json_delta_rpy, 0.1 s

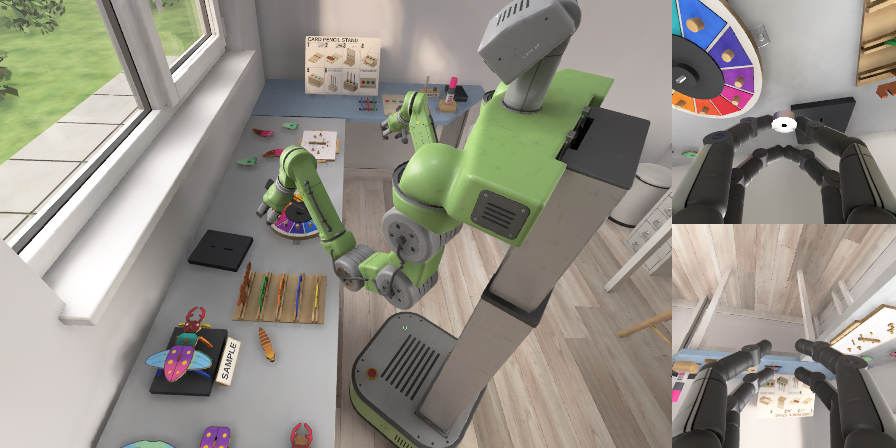R 527 -462 148, 51 -40 -76, 62 79 0, 25, tips 18 -21 146, 18 20 146, -18 20 146, -18 -20 147. L 561 181 128, 45 13 -88, -26 97 1, 21, tips 18 18 146, 18 -18 146, -18 -6 142, -18 6 142. Base. Camera -72 652 840, 44 -56 -70, -78 -63 2

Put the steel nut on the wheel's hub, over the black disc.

{"left": {"position": {"x": 6.1, "y": -25.9, "z": 0.1}, "rotation": {"roll": 0.0, "pitch": 0.0, "yaw": -1.0}, "grip": 0.04, "thumb": {"thumb_x": 0.0, "thumb_y": -1.6, "thumb_z": -0.2}, "index": {"index_x": 0.0, "index_y": 2.2, "index_z": -0.7}, "middle": {"middle_x": 0.0, "middle_y": 2.2, "middle_z": -0.7}, "ring": {"ring_x": 0.0, "ring_y": -2.0, "ring_z": -0.8}}}
